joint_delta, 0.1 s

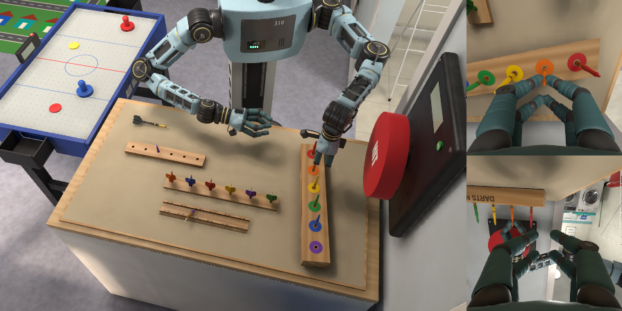R joints -3 57 -27 128 -63 26 13, 393 -50 120, 34 93 -13, -94 33 -7, 16, tips 18 -16 131, 19 17 131, -19 16 131, -19 -16 131. L joints 89 20 -85 66 88 -92 20, 573 98 122, 1 -2 -100, -90 43 -2, 0, tips 19 8 130, 19 -8 130, -19 -6 130, -19 4 130. Torso joints 642. Base. Camera 1230 -305 1142, -58 9 -81, 16 99 0

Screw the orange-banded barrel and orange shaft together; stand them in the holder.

R501500500500500500500501i500500500m500499500r500501500 L497463503441497495103499t500488494i500524486m500519488r500480488 B500500500
